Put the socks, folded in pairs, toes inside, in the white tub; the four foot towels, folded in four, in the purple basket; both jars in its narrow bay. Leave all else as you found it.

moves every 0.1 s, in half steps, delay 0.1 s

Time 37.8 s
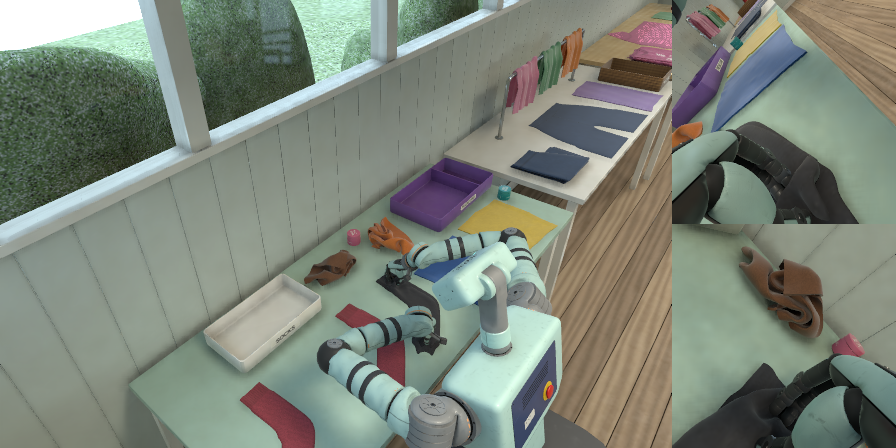C536 R538811584496600504429495570022t512520604i518555605m503555605e630754561 L559811514500600500459500409018t512476604i517446605m503446605e487755455

R494498502t501500500i500503500m500503500 L500500492t500502500i501498500m500497500
R497498503t500495500i500507500m500507500 L500500492t500507500i500493500m500492500
R497498503t500498500i500502500m500502500 L499498490t500502500i500498500m500498500
R495498503t500493500i500507500m500507500 L499498490t500507500i500493500m500493500
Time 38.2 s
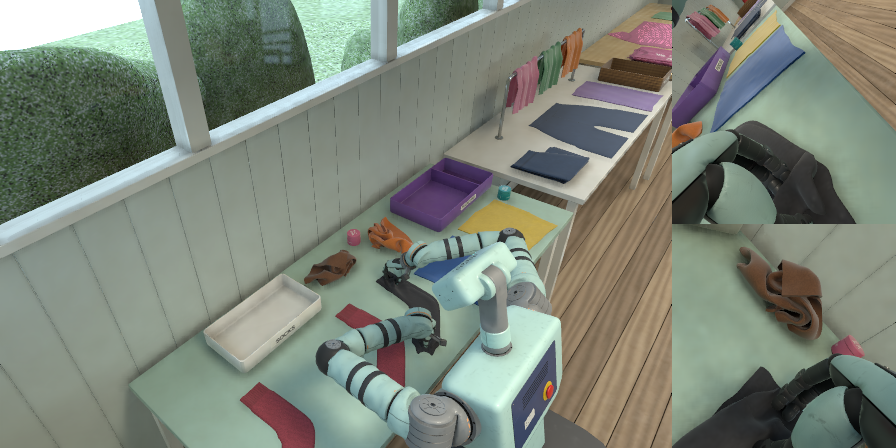C536 R537811585496600504429495570028t513519604i518560605m503560605e629754561 L558811513500600500459500409026t512480604i518441605m503441605e486755454

R495498503t500498500i500502500m500502500 L498500492t500503500i500498500m500498500
R497500503t500493500i500507500m500507500 L498500492t500508500i500493500m500493500
R497496503t500498500i500502500m500502500 L500496492t500502500i500498500m500498500
R498484501t500493500i500507500m500507500 L500484494t500507500i500493500m500494500
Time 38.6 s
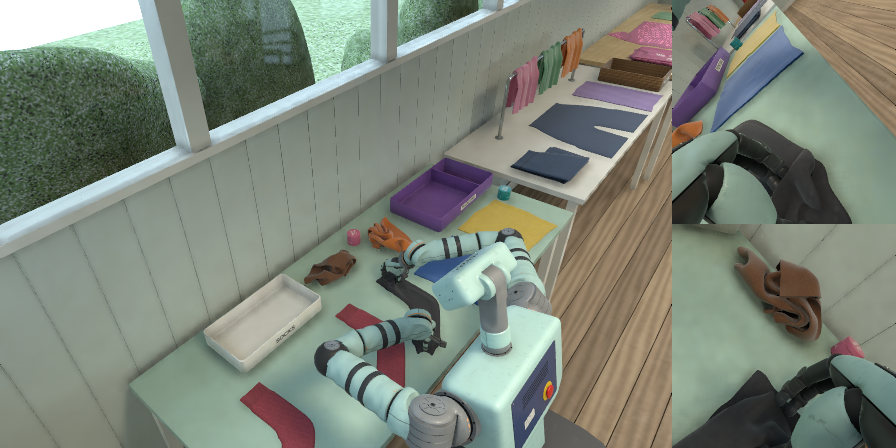C536 R536811586496600504429495570041t512513604i518566605m503566605e628754562 L558811511500600500459500409040t512487604i518435605m503434605e485755453

R499470498t500498500i500502500m500501500 L501472496t500502500i500498500m500498500
R499464498t500493500i500506500m500506500 L501466498t501507500i500493500m500493500
R499464498t500498500i500502500m500502500 L499464498t501502500i500499500m500498500
R501464498t500493500i500507500m500507500 L499464498t500507500i500494500m500494500
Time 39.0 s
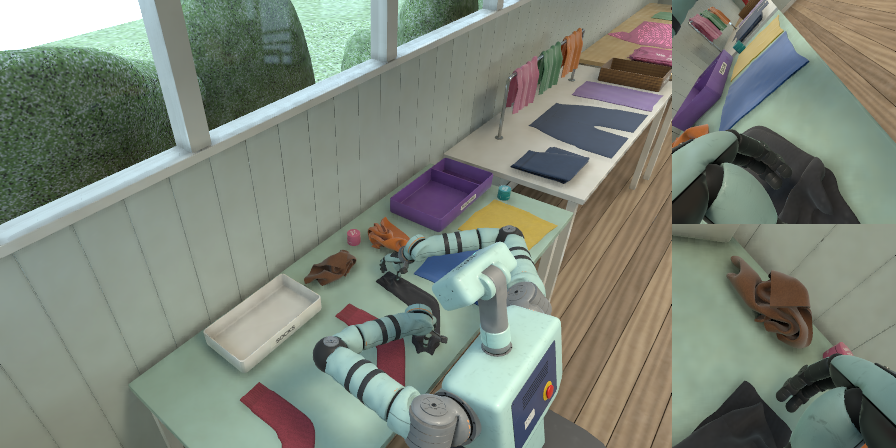C536 R536804586496600504429495570051t512507605i518571605m503571605e628752562 L558805511500600500459501409050t513492605i518429605m503429605e484751453

R501466498t500491500i500509500m500509500 L499466498t500510500i500491500m500491500
R501480498 L501480498i500491500
hold
hold
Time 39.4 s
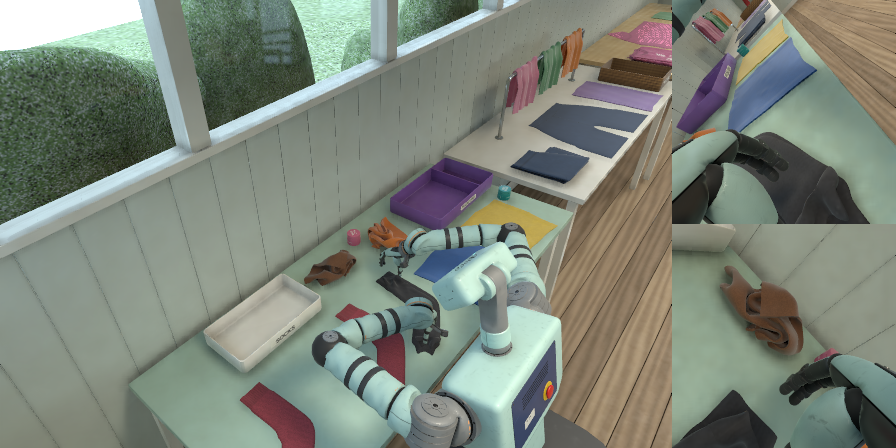C536 R536799586496600504429494570068t512499605i518580606m503580605e628749562 L558799511500600500459500409068t513501605i518420605m503421605e484746453

hold
R528486513498500499500 L504500540500488500500t500498500i500502500m500501500
R555474529497498497500 L511502580502478499500t500493501i500505501m500503500
R565474535497496495500 L515504587502476499500t500498500i500503500
R565474535497496495500 L512504579502478501500t500494500i500505500
